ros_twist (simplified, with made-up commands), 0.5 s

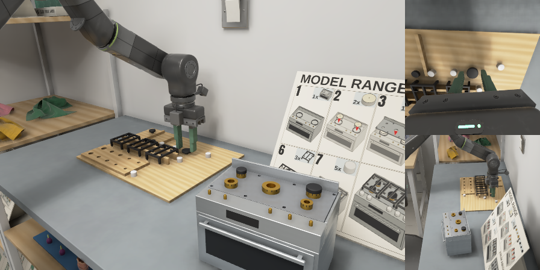R 707 -166 33, 0 0 -100, -5 -100 0, 39. Base. Camera 5 -650 393, 80 49 -36, 51 -86 -4

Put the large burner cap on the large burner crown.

twist: {linear: {x: -0.001, y: 0.000, z: -0.013}, angular: {x: 0.00, y: 0.00, z: 0.00}}
gripper: {position: 0.021}
cmd_vel: {linear: {x: 0.000, y: 0.000}, angular: {z: 0.000}}
